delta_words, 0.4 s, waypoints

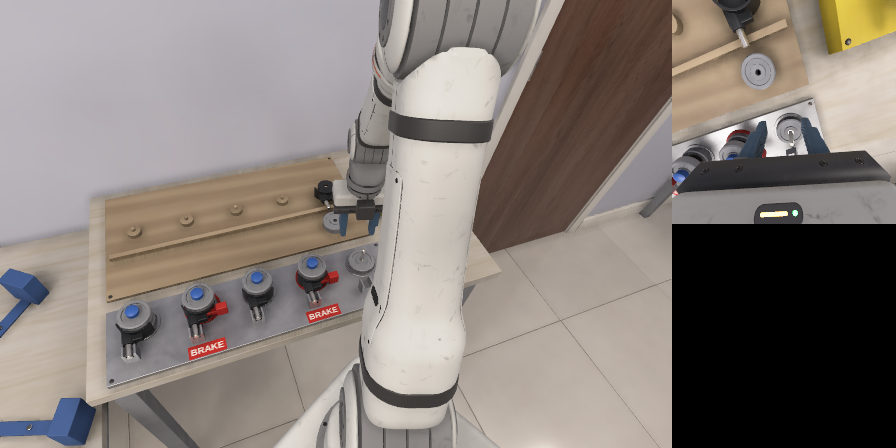R 85 632 527, 0 100 0, 99 0 10, 48. Base. Camera 1594, 5 76 65, 100 -6 0

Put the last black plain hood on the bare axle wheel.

R left 54 down 6 away 152 cw 6 B500500500
